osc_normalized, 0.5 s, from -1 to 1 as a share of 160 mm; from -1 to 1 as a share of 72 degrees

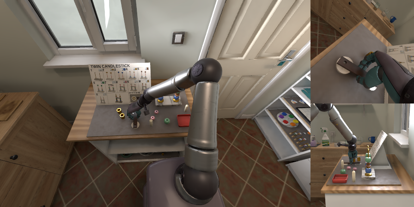R 472 257 36, 0 0 -100, -2 100 0, 20, tips 15 29 124, 24 64 126, 6 64 125, -10 43 56, -22 42 51. Base. Head -4 52. Camera 18 149 753, 62 -4 -78, -7 -100 0

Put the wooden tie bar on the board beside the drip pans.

[0.005, -0.004, 0.081, -0.002, 0.002, 0.002, 0.49, -0.014, -0.159, 0.050, 0.011, 0.090, 0.021, 0.003, 0.090, 0.033, 0.000, 0.000, 0.000, 0.000, 0.000, 0.000, 0.000, 0.000, 0.000, 0.000, 0.000]
